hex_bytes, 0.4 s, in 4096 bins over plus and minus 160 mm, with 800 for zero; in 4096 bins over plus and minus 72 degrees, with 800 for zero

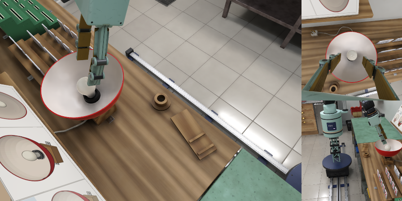R -201 436 371, -39 91 -18, -45 -2 89, 90. Camera 670, -6 86 50, 100 7 0

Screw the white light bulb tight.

6626985467828E28357D6
